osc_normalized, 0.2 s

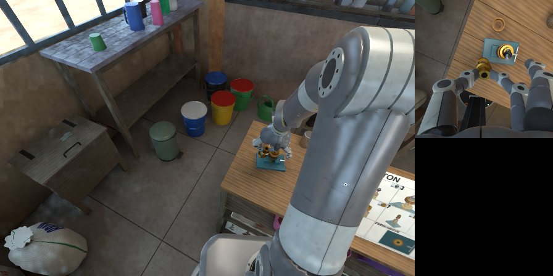R 554 -66 1028, 22 1 -97, -1 -100 -1, 17, tips 0 -21 175, 30 95 176, 0 20 177, -30 95 176. Base. Head 4 50. Camera 17 162 1723, 64 4 -77, 7 -100 0

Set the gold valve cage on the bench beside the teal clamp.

[-0.113, -0.188, -0.169, 0.006, 0.106, -0.150, 0.97, 0.000, 0.000, 0.000, 0.000, 0.000, 0.000, 0.000, 0.000, 0.000, 0.000, 0.000, 0.000, 0.000, 0.000, 0.000, 0.000, 0.000]
